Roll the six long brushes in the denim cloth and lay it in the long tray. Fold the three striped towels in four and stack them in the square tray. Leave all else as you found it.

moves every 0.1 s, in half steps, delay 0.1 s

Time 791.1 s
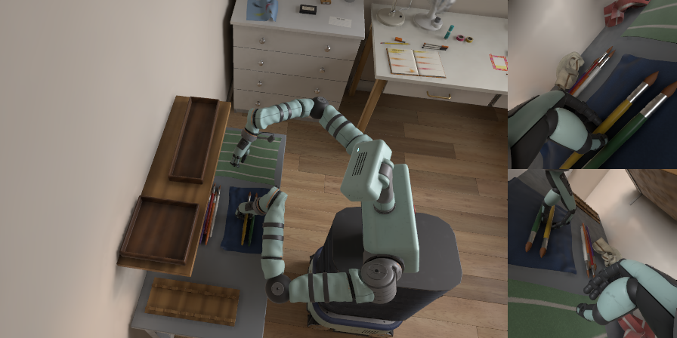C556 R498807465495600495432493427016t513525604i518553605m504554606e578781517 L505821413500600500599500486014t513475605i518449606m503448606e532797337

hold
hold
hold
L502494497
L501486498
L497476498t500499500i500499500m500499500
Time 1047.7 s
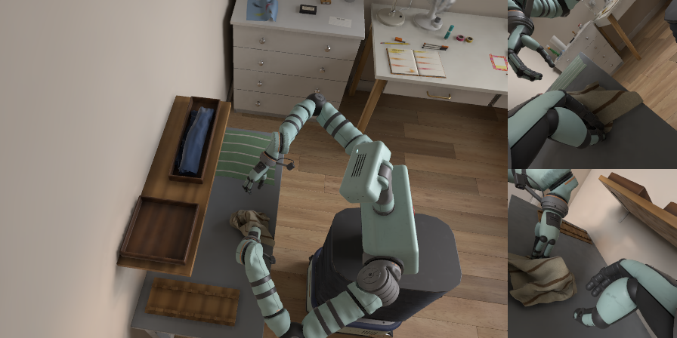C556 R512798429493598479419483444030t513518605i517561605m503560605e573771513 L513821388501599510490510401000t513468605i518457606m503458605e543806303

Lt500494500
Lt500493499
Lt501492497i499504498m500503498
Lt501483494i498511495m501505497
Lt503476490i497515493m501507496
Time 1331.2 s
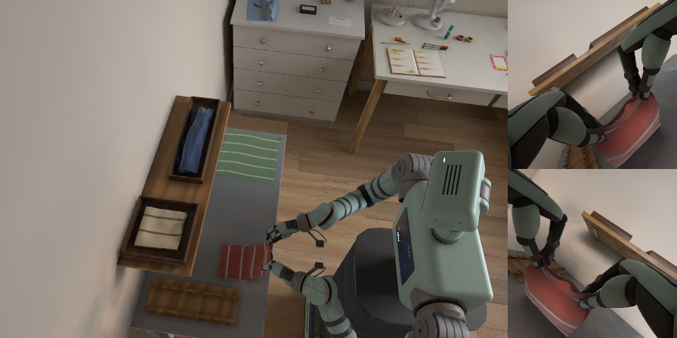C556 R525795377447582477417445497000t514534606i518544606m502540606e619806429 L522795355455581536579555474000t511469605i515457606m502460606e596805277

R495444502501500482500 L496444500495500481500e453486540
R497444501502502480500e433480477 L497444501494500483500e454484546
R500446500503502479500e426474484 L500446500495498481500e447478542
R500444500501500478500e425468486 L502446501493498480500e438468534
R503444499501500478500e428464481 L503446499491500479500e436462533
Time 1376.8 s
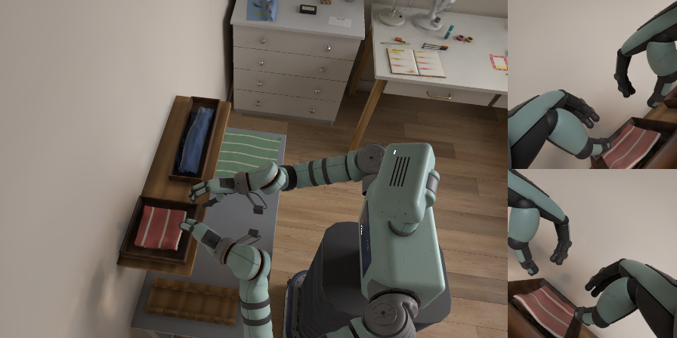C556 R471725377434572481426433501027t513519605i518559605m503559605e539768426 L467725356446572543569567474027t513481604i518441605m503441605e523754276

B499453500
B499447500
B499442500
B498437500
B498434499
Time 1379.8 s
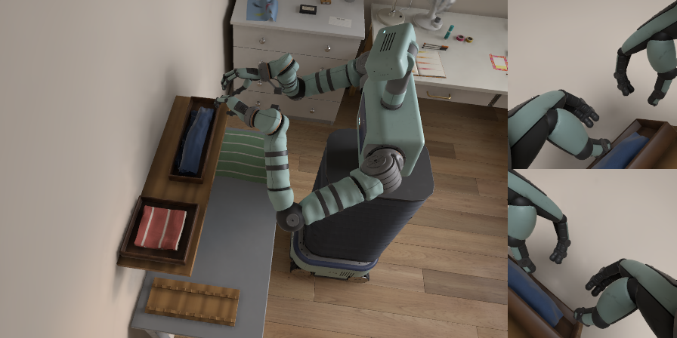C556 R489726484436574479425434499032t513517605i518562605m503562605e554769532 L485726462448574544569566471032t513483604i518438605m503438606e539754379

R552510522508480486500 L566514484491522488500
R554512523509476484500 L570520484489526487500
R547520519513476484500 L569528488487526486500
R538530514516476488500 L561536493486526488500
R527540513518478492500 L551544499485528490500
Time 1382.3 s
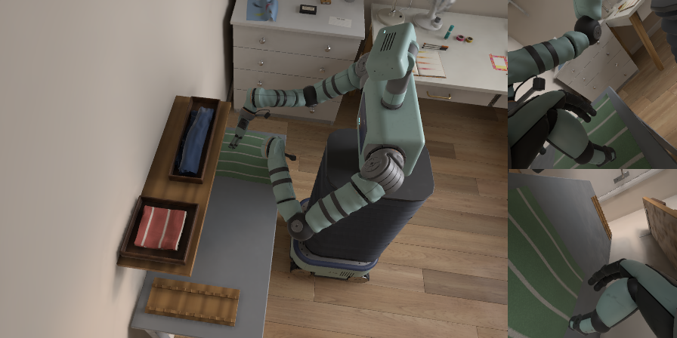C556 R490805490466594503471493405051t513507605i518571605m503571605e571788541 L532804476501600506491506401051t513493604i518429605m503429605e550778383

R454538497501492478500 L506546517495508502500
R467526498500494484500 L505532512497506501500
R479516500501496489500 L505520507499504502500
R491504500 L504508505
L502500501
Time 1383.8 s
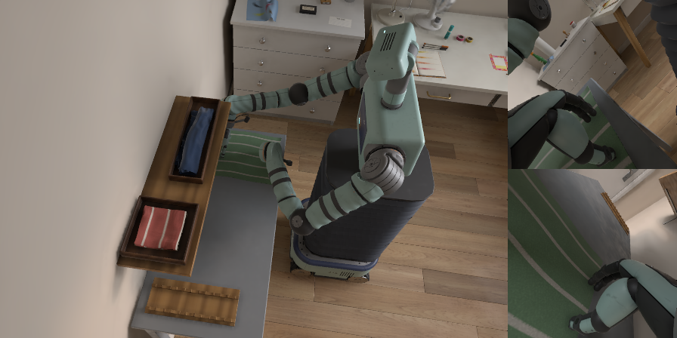C556 R479820490487599502477499403051t513507605i518571605m503571605e558775530 L533820481500600503484503401051t513493604i518429605m503429605e553784390

hold
hold
R503496499
hold
R503500499 L502500501
R502502501 L502504501
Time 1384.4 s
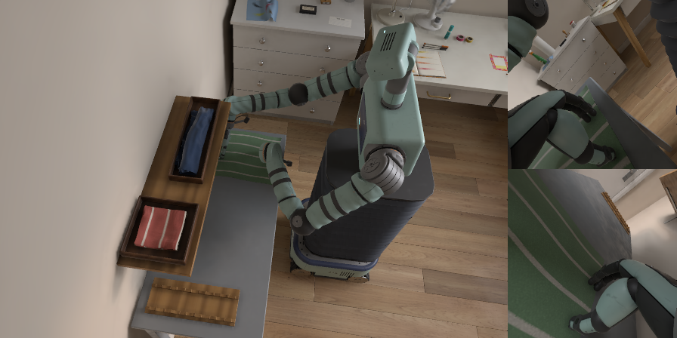C556 R479821490488599502477499403051t513507605i518571605m503571605e558775530 L533821481500600503484503401051t513493604i518429605m503429605e553784390

R502504501 L503506499
L501506498
L500508500
Ri500501500 L500506500
R502506501
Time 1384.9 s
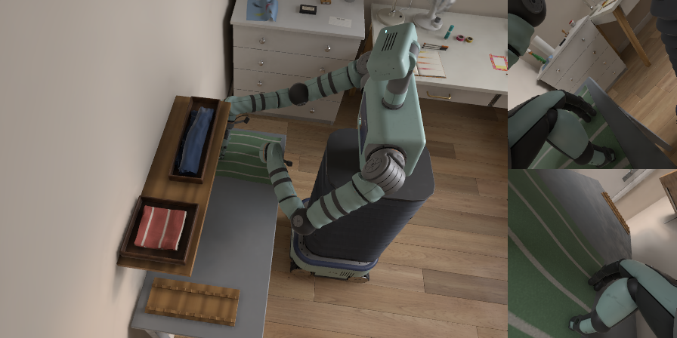C556 R479821490487599502477499403052t513507605i518571605m503571605e557774530 L533822481500600502484502401052t512493604i518429605m503429605e553784390

hold
Ri500501501
hold
Ri500502501 Lt502500501m501499500
hold
Rt500503500i500498500m500497500 Lt501495500i500503500m500503499
Rt500505500i500497500m500495500 L500504500i500505500m500505500
R500506500 L502504501t500496500i500505500
R501504498t500505500i500496500m500495500 L503504504t500495500i500505500m500505500
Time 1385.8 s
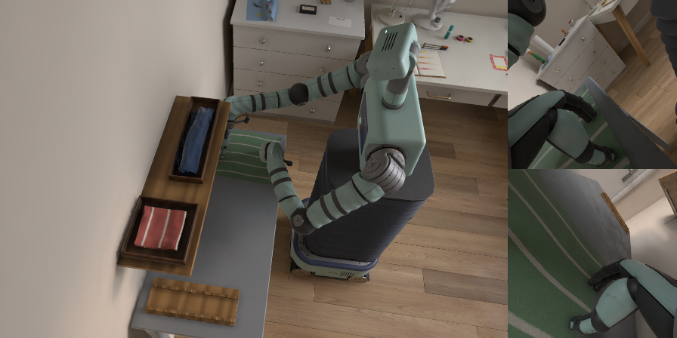C556 R479821489487599501477498403048t512508604i518570606m503568605e557774529 L533822481500600502484502401048t512493604i518432605m504432605e553784391

Rt500505500i500496500m500495500 Lt500495500i500505500m500505500
R502506501i500495500m500495500 L502504505i500505500m500505500
R502506501t500504500m500495500 L502504505i500505500m500505500
R502504501t501504500i500495500m500495500 L502504505t501494500i500505500m500505500
R502504501t501504500i500495500m500495500 L503504504i500504500m500505500
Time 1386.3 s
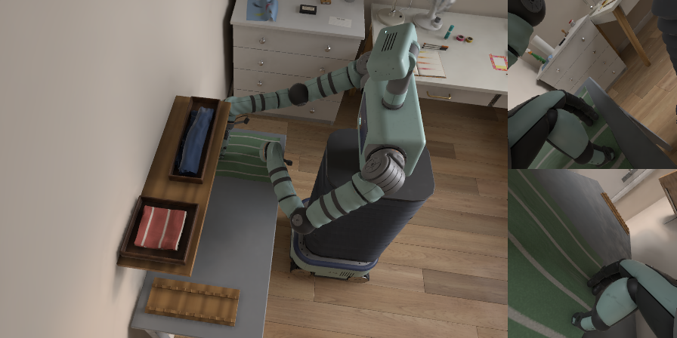C556 R479821489487599501477498403039t512513604i518567606m503562605e557774529 L533822482500600502484502401041t512492604i518438605m504438605e553784391

R502506501t501505500i500495500m500495500 L503504504t501494500i500504500m500505500
R502506501i500494500m500495500 L503504504t501494500i500504500m500505500
Rt500505500m500495500 L502504505t501494500i500504500m500505500
R502506501t500505500i500494500m500495500 L502504505t501494500i500504500m500505500
Rt500505500i500494500m500495500 L503504504t501494500i500504500m500505500
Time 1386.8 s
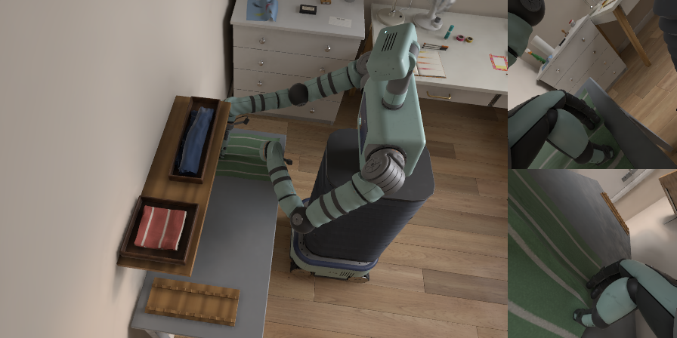C556 R479821488487599501477498403029t513518605i518563606m504555605e557774529 L533822483500600502484502401033t512490604i518444605m504445605e553784392

R503506502t500505500i500493500m500495500 L503504504t501493500i500504500m500505500
R503506502t500505500i500493500m500495500 L503506504i500504500m500505500
Rt500505500i500493500m500495500 Lt501493500i500504500m500505500
Rt500505500i500492500m500494500 L503504502t501498500i500504500m500505500
R503506504t500505500i500492500m500494500 Li500505500m500505500
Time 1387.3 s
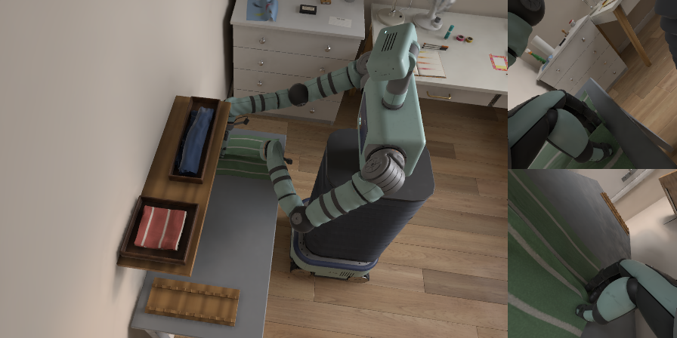C556 R479821488487599501477498403016t513524605i517557606m504548606e557774528 L533821483500600502484502401023t512487604i518450605m504452605e553784393

Rt500505500i500497499m500494500 Li500505500m500506500
Rt500506500m500494500 Li500505500m500505500
Rt499506499m500494499 Li500505500m500505500
Rt499507499m500497499 Li500505499m500504500
Rt500506498i500497499m500497498 Li500505499
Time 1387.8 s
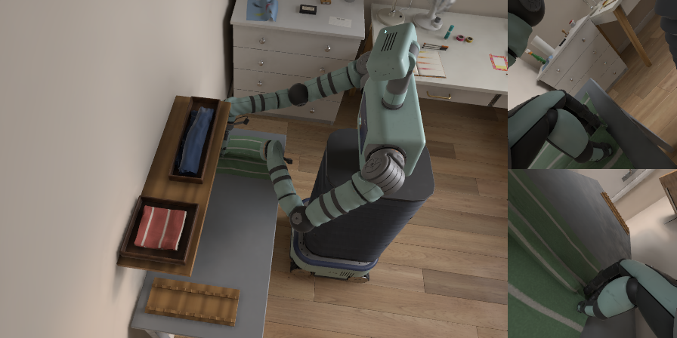C556 R479821488487599502477499403006t513528605i517552605m503542607e557774528 L534821484500600502484502401016t512487604i518457605m504460605e553784393

Rt500511496i500493498m501495497 Lt501491499i500502499m500501499
Rt501516494i500490497m501493496 Lt502485498i499504498m500502498
Lt502480497i499507497m500504498
Lt502483497
Lt501486497i500504498
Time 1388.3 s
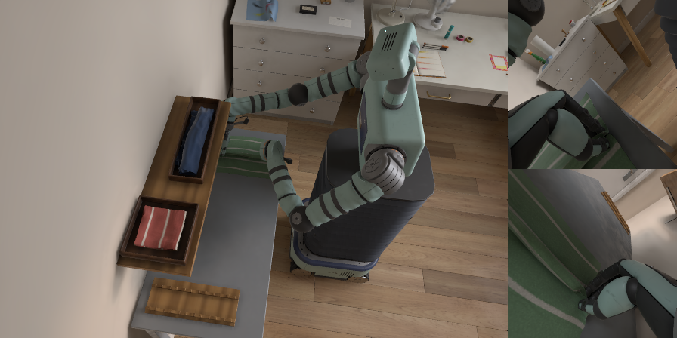C556 R479821488487599502477499403000t514531604i518546604m503542606e557774529 L534822484500600502484502401001t512478604i517465603m503464604e553784393

Lt502486497i499505497
Rt501515494i499495498 Lt502485496i499506497m501503498
R504502500t501516494m501492496 Lt502483496m501504498
Rt501517494 L501502498
Li499507496
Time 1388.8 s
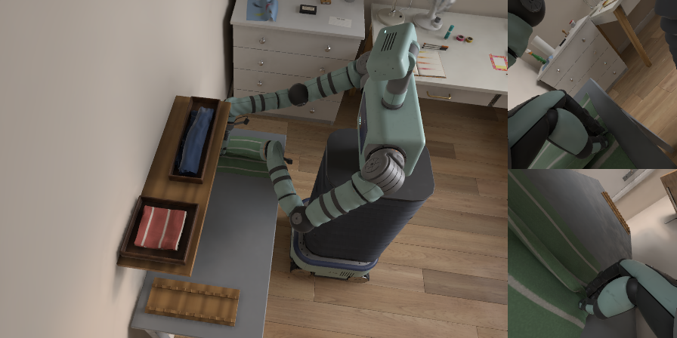C556 R479821488487599502477499403000t514532604i517546603m504542606e557774529 L534822484500600502484502401000t512477604i516465603m504464604e553784393

L502500501t502483495
R503500499
Lt502483495
Li498508496
L503502499
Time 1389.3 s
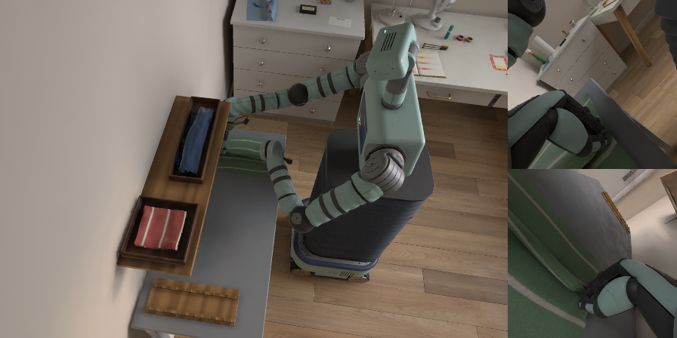C556 R479821488487599502477499403000t514532604i517546603m505542606e557774529 L533822484500600503484503401000t512476604i518464603m504464605e553784393

hold
L503500499
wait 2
R505494503499500502500 L502492497
R507486504498500503500 L503484495
R507482504498500508500 L505480496498500499500
R510478503497500510500 L506478497
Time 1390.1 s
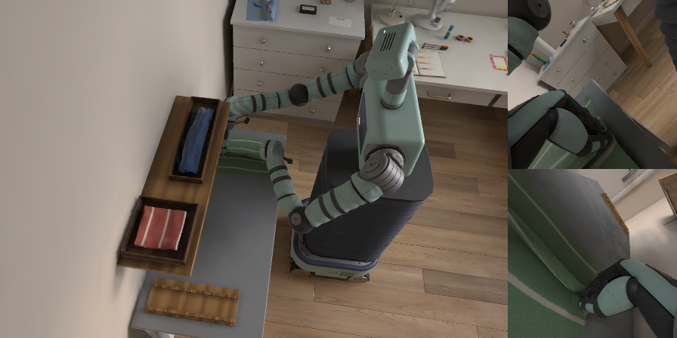C556 R479820488485599501477498403000t514532604i517546603m505542606e558776530 L534820483500600502484502401000t512476604i517464603m504464605e552784392

R512478500496500511500 L507476495
R510476499497500514500 L507476495
R509478500497500514500 L507478495
R509480500496500511500 L506480497
hold
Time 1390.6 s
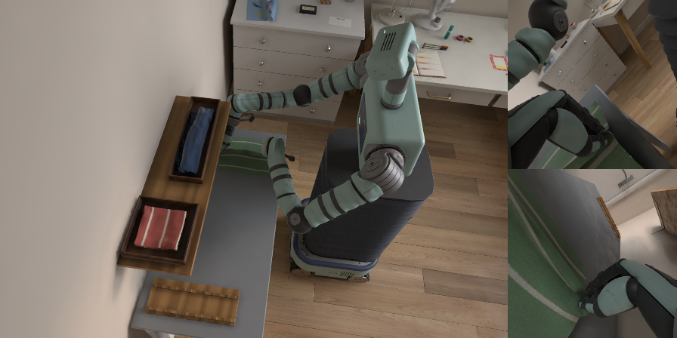C556 R481814488474596498478492403000t514532604i517546603m505542606e563781535 L535814482500600502484502401000t512476604i517464603m504464605e550781390

R504494500499500502500 L503494499
hold
hold
R505488498499502506500 L507488499500498500500
R513476498498502512500 L510476499499498497500
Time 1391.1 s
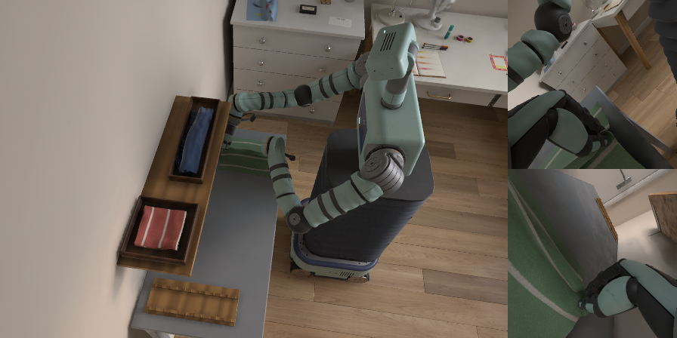C556 R481813488471596498478491403000t514532604i517546603m505542606e565782536 L535813482501600502484502401000t512476604i517464603m504464605e550780390

R517470498497500519500 L513468498497500496500
R519466499496502520500 L515466497497500496500
R518464496496502520500 L516464495497498496500
R517462494497502519500 L517462494
R517462491496500516500 L516460493499500497500
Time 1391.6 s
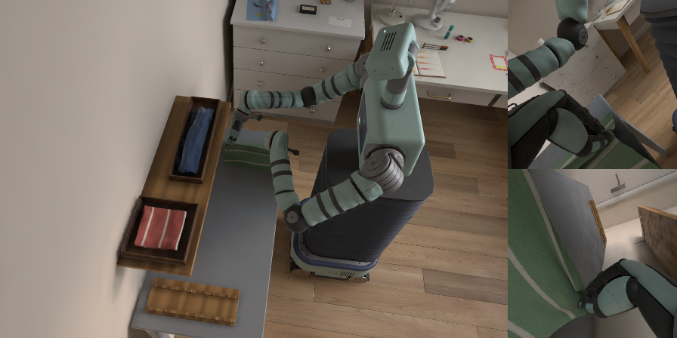C556 R485804487455589495478484404000t514532604i517546603m505542606e571788539 L539804481503600500485500401000t512476604i517464603m504464605e547776389

R517462491498500512500 L515460490499500497500
R515462490499502511500 L513462489497498496500e492484493
R514462487498502512500 L512462486e493484492
R512466482496500511500 L511464481500500496500
R510470474497500510500 L509468475
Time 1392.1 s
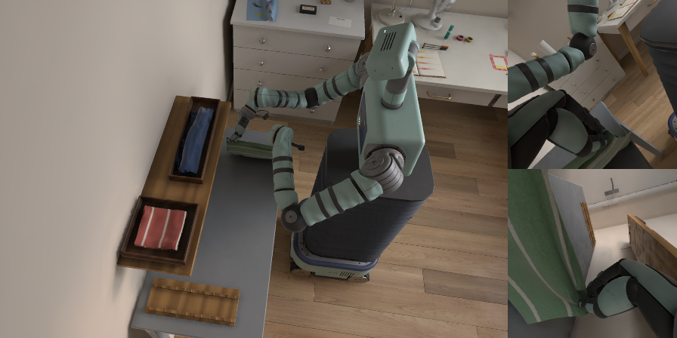C556 R488794484445583494479479405000t514532604i517546603m505542607e574791540 L542794477506600499486500401000t512476604i517464603m504464605e544770386

R505476466499500506500 L505476466
R502484463 L502484463
R500490459499500502500 L501490462
R498492458e483488493 L499494461
R499494461499500502500e477482504 L497496460
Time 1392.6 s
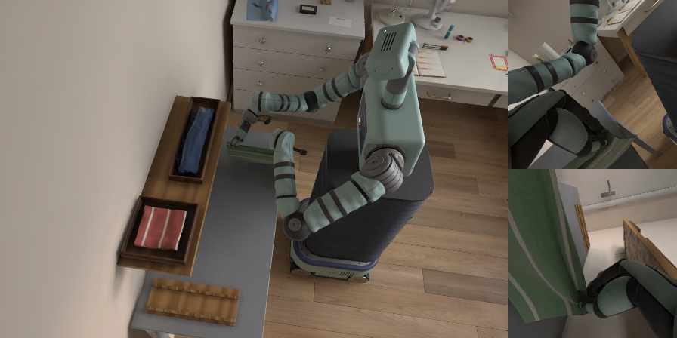C556 R489790474441581493480477405000t514532604i517546603m505542607e573791535 L542790468507600500486501401000t512476604i517464603m504464605e545766378

R500494463499500502500e480482503 L499496461
R498494467e484488491 L499496465
R499494472499500502500e490494485 L499496472
R502496485 L502496485
R502496497
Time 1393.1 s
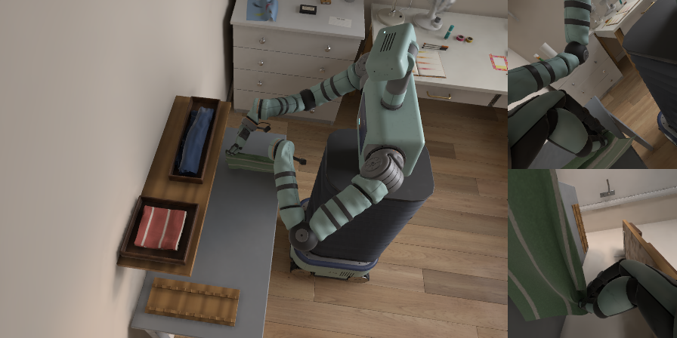C556 R488790465440580493480476405000t514532604i517546603m505542607e568787534 L541790459507600500486501401000t512476604i517464603m504464605e549765369

hold
hold
hold
hold
hold
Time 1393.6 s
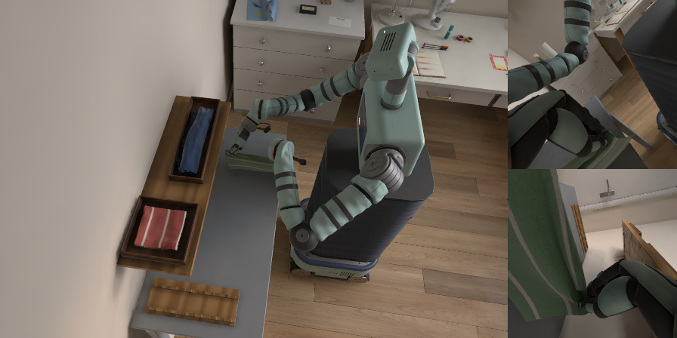C556 R488790465440580492480476405000t514532604i517546603m505542607e568787534 L541789458507600499486500401000t512476604i517464603m504464605e549765368

hold
hold
hold
hold
hold
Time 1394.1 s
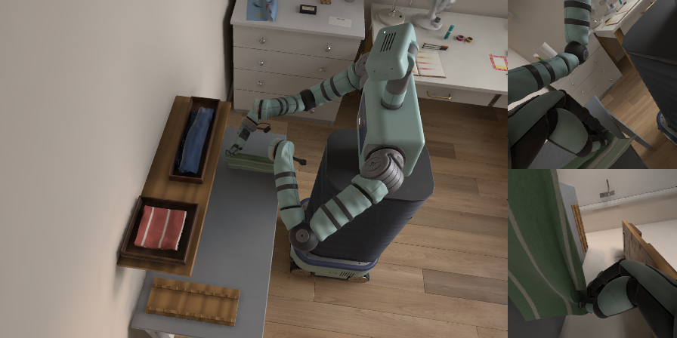C556 R488790465440580492480476405000t514532604i517546603m505542607e568787534 L541789458507600499486500401000t512476604i517464603m504464605e549765368

hold
hold
hold
hold
hold
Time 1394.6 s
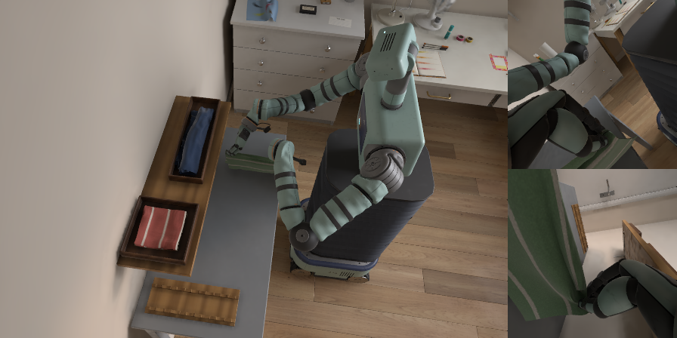C556 R488790465440580492480476405000t514532604i517546603m505542607e568787534 L541789458507600499486500401000t512476604i517464603m504464605e549765368

hold
hold
hold
hold
hold
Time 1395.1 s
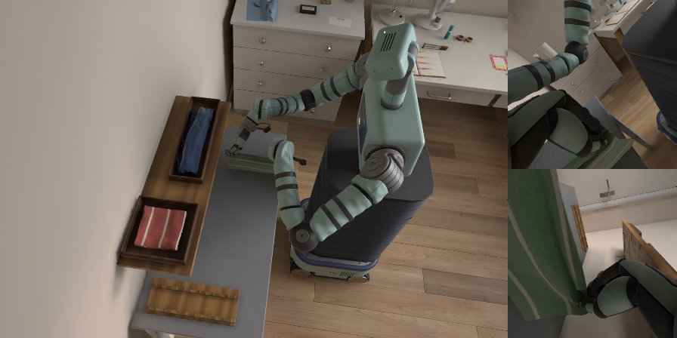C556 R488790465440580492480476405000t514532604i517546603m505542607e568787534 L541789458507600499486500401000t512476604i517464603m504464605e549765368

hold
hold
hold
hold
R502506508498500499500 L502506508497498501500
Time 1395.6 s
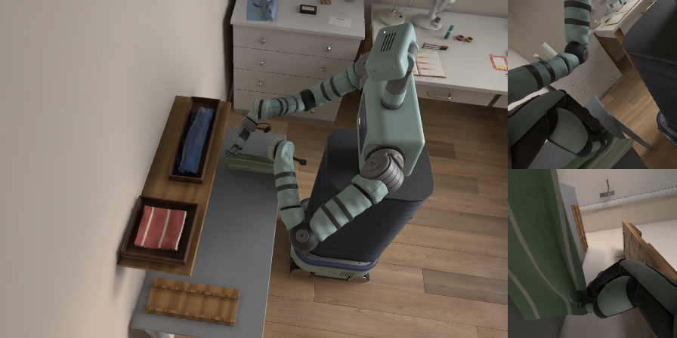C556 R488790465440580492480476405000t514532604i517546603m505542607e568787534 L541789458507600499486500401000t512476604i517464603m504464605e549765368

R503514515 L504514518496498500500
R504520523497500496500 L504520525495500502500
R505524528496498495500 L504524530495500502500
R505522532 L505522532495500502500
R505520532497500496500i500494498 L507518533495500502500
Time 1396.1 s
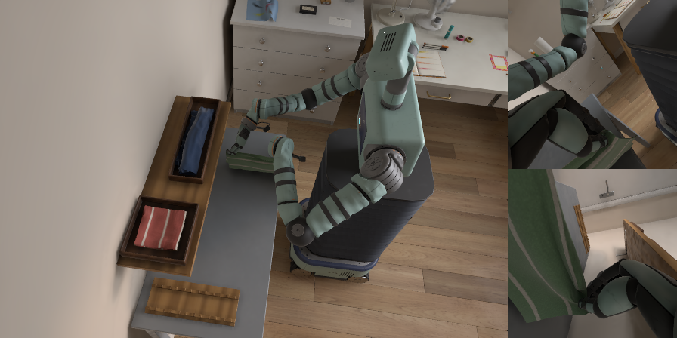C556 R488795470442581490480474405000t514532604i517546603m505542607e571789537 L542795464507600495487496401000t512476604i517464603m504464605e547767373

R507516533496498495500 L507518533495500502500
R506516535497498494500 L507516536495500502500
R506514535497498494500 L507514536495500504500e493514542
R506514535496498495500 L506514535495500504500
R506514535496498495500 L506514535496500503500
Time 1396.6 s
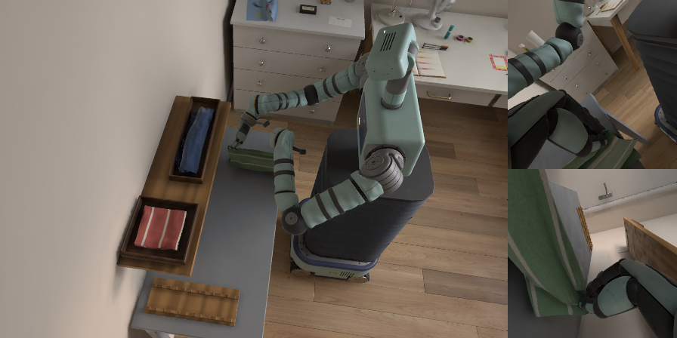C556 R489800480447583486480472406000t514532604i517546604m505542607e574790544 L543800473505599490486491401000t512476604i517464603m504464605e544770384

R506516535497498494500 L507516536496500503500
R507516533497498494500 L508516534496500503500
R505516532495498493500 L507516533496500503500
R505518532496498491500 L507518533498500503500
R505518532498498492500 L508518532498500503500
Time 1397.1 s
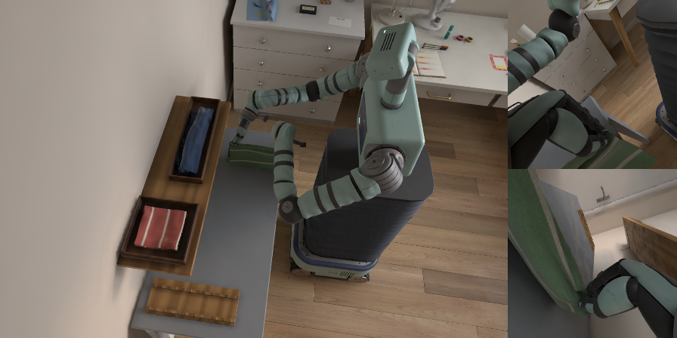C556 R491806489452586482480469407000t514532604i517546604m505542607e578790550 L544806483503599486486486402000t512476604i517464603m504464605e543772395

R506518531497498494500 L508518532495500504500
R506518531495496493500e506502506 L508518532
R506520531496496491500 L508520532498500503500
R506520531496496491500 L506520531498500503500
R506520531496496491500 L506520531498500503500
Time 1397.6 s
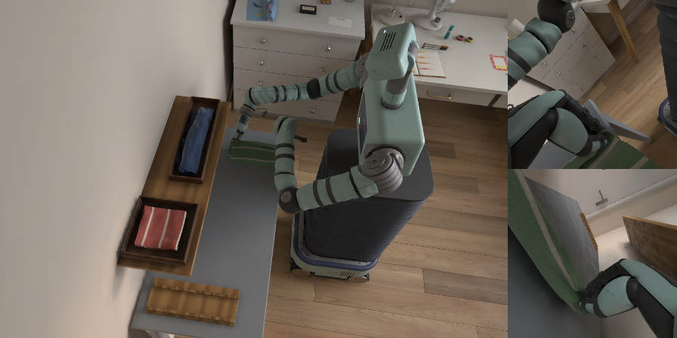C556 R492812498460589477480467408000t514532604i517546604m505542607e580790553 L546812492500598482487483402000t512476604i517464603m504464605e543774404

R504520530497498489500 L506520531496502503500
R504518530497498489500 L506520531496502503500e512512536
R504518530496496491500 L507520529498500503500
R504516525498496495500 L507516524
R505510519500498496500 L505512519
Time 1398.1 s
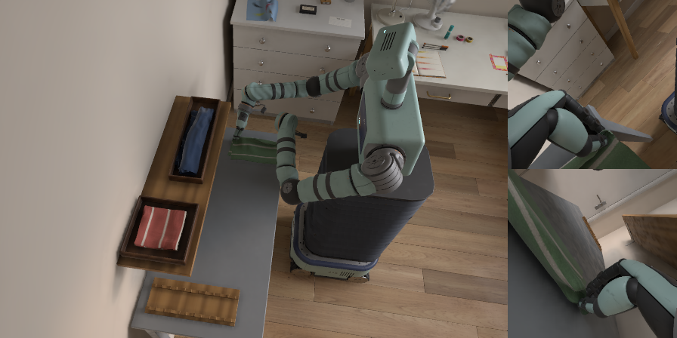C556 R493818506468591472481465408000t514532604i517546604m505542607e580788556 L547818501498598479486479403000t512476604i517464603m504464605e545776414

R503504511 L503506511
hold
hold
L502498497
hold
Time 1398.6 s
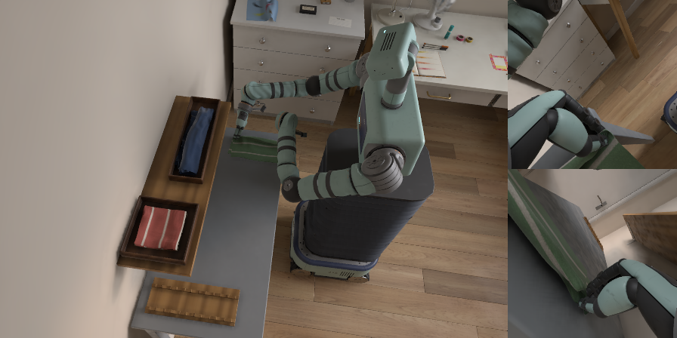C556 R493820508470591472480466408000t514532604i517546604m505542607e580788556 L547820503498598480487480403000t512476604i517464603m504464605e546777417

hold
hold
R502496497 L502498497
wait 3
Rt500514494i500496498m499493496 Lt502485496i499506497m500502498
Rt499504497i500502500m499502498 Lt501492498i500495501m500492500
Rt498493500i501509502m499513500 Lt501500500i501483502m500483501
Rt498489500i501511502m500513500 Lt501504501i502480502m500481501
Rt498487501i501510501m500514499 Lt501507501i502481500m501484500
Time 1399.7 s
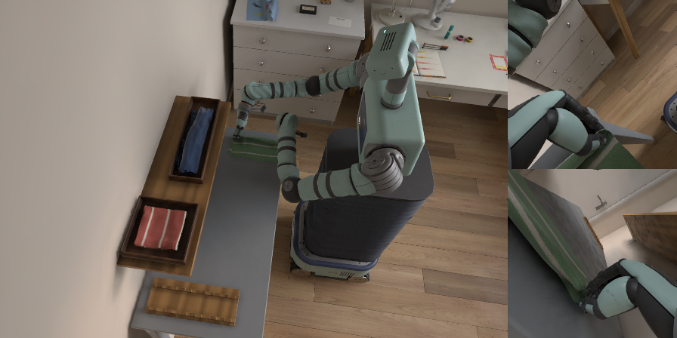C556 R493819508470591472480466408002t514532603i517548604m504545605e580788556 L547820503498598480487480403003t512473604i516459604m503457605e546777417

Rt499492500m500507499 Li501490500m500492500
Rt500497500i500502500 Lt500502500i500497500
hold
hold
R502498501 L502496501
R503498504 L503496504
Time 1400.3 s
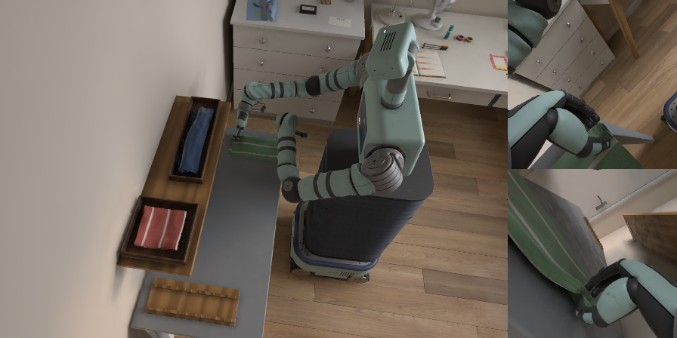C556 R493819508470591472480466408025t512521604i518558605m504558605e580788556 L547820503498598480487480403025t513479605i518442605m503442605e546777417

R503496506 L502498505
R504496509 L502498508
R503496511 L503496511
R504496514 L504496514
R505498516 L505496516
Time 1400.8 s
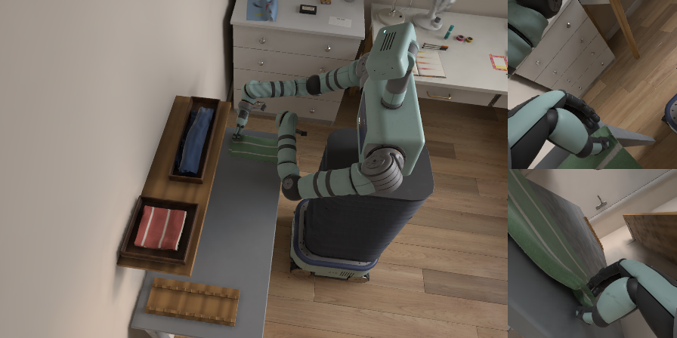C556 R494819511470591472481466408024t513521604i518558605m504558605e580788557 L547820505498598480487479403024t513479605i518442605m503442605e547777419

R505498516 L504496518
R505496516 L504498518
R504496518 L505496516
R504496518 L505496516
R504492514 L503492515
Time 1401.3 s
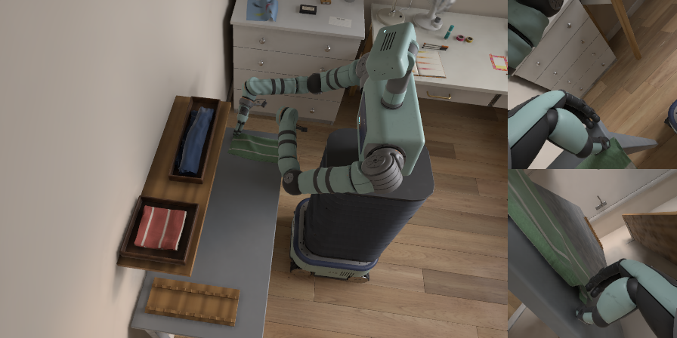C556 R494820516470591472480466408024t513521604i518558605m504558605e581787560 L548820510498598479487479403024t513479605i518442605m503442605e547776424

R505488512 L504488514
R504482509 L504482509
R503474506 L504476505
R502468501 L503470499
R501464494 L501464494
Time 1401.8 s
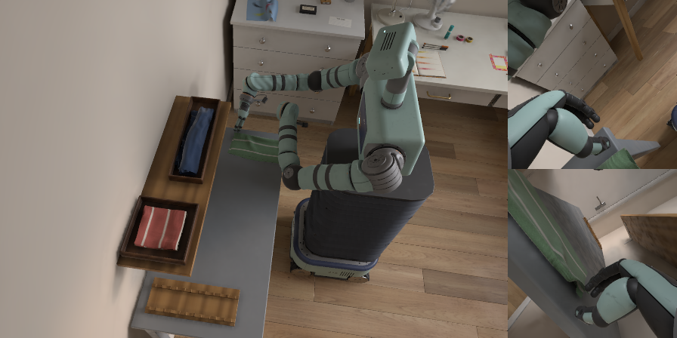C556 R495816519470591472480466408024t513521604i518558605m504558605e582786562 L549817514498598480487480403024t513479605i518442605m503442605e547774428

R500464488 L500464488
R498466483 L498466483
R500474484 L498474483
hold
hold
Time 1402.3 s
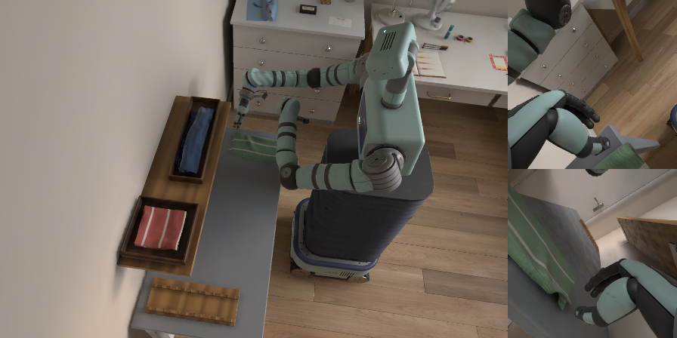C556 R494808517470591473480466408024t513521604i518558605m504558605e580783564 L548809511498598480487480403024t513479605i518442605m503442605e544770426

hold
B499500500
R502496497 B491498500
B476495500
B462492500
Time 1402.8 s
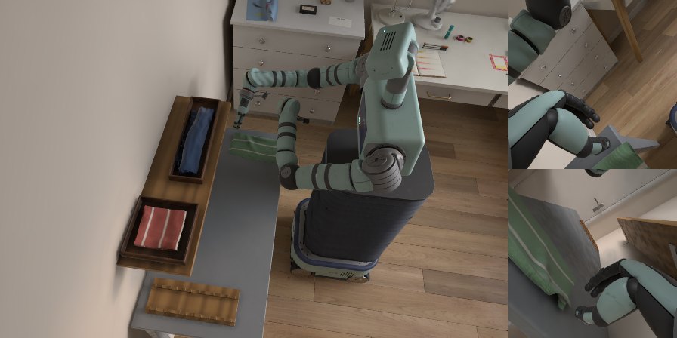C556 R495809517470591472480466408024t513521604i518558605m504558605e582783564 L549809511498598480487480403024t513479605i518442605m503442605e545770426

B454490500
B452490500
B459491500
B472494500
B488498500
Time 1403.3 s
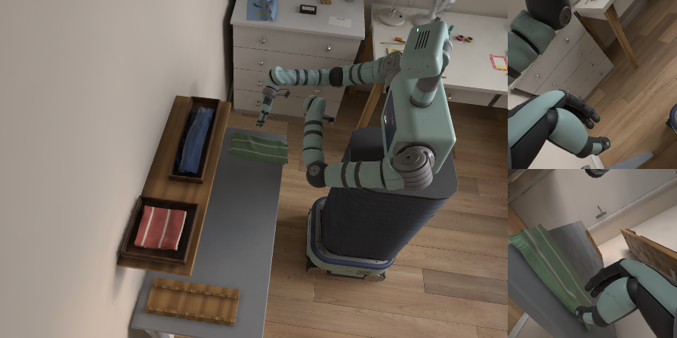C556 R521807519469591472481465408024t513521604i518558605m504558605e605783566 L575808514497598480487479403024t513479605i518442605m503442605e568770428

hold
hold
hold
hold
hold
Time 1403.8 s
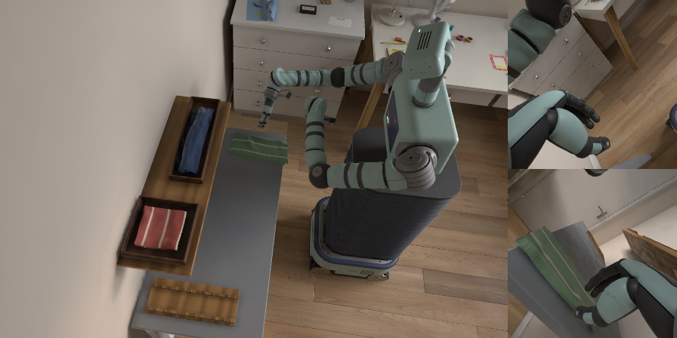C556 R521809519471591472480466408024t513521604i518558605m504558605e608783566 L574809513498598480487480403024t513479605i518442605m503442605e571770428

hold
hold
hold
R504496497498504499500t500494500i500506500m500506500 L499496490503496499500t500505500i500495500m500495500
R511492497498508499500t500489500i500511500m500511500 L498494483504490500500t500511500i500490500m500489500
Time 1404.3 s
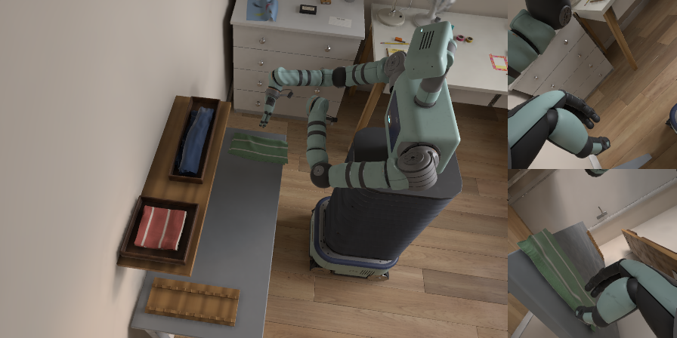C556 R522808519470591472480466408024t513521604i518558605m504558605e608783566 L576809513498598480487480403024t513479605i518442605m503442605e571770428

R516490493497514496500 L497492473507482499500i500490500
R518490492497518494500 L493492464512478500500
R518490492495520493500 L489492457513474498500
R518492492494522494500 L488492455514472496500
R519490490494524494500 L488492455514472499500
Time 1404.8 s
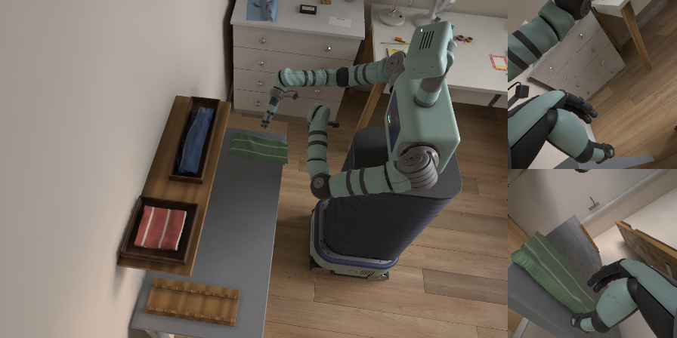C556 R526807518470592474467464413045t512511604i518568605m504569605e613785569 L574807506501599488503488401045t513490605i518432605m503431605e571774417

R521490491495524493500 L488492456513470498500
R522492489495522493500 L486492456513470498500
R520494488494522494500 L485494457513472498500
R519496486494524494500 L483496461513472501500
R519496486494524494500 L481498464515472502500
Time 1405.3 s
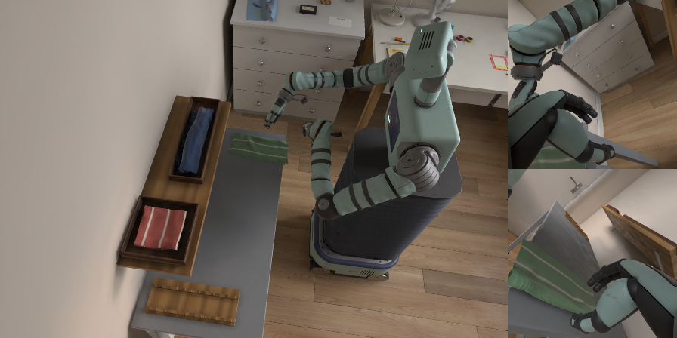C556 R531805516470592475446462425046t512510604i518569605m504569605e621788570 L570806495505600502531500405046t513490605i518432605m503431605e575780400

R519498486493522496500 L479500468514472503500
R520500484492522498500 L478500470513472505500
R519500483492522498500 L476502473514472508500e541530472
R519500483492524498500 L473504474514472508500e543532476
R518502480492524498500 L473504474514472508500
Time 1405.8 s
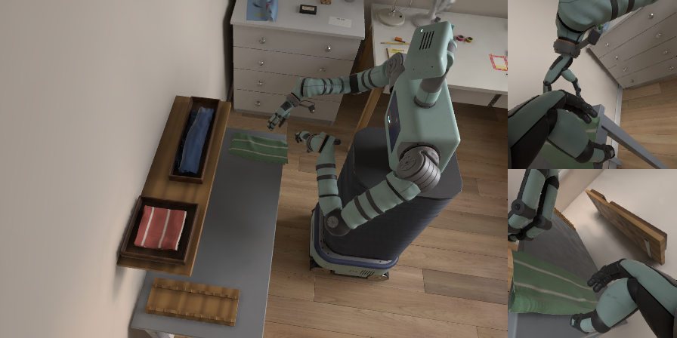C556 R535806512469592475430460441046t512510604i518569605m504569605e628794567 L563807487499599516555514417046t513490605i518432605m503431605e584787390

R518504480492522498500 L473504474514474508500
R517506482490522497500 L472504476514472508500
R516506484490524497500 L473506478514472508500
R516508484492524498500 L474510481514472508500
R516510484492524498500 L473514483514472508500
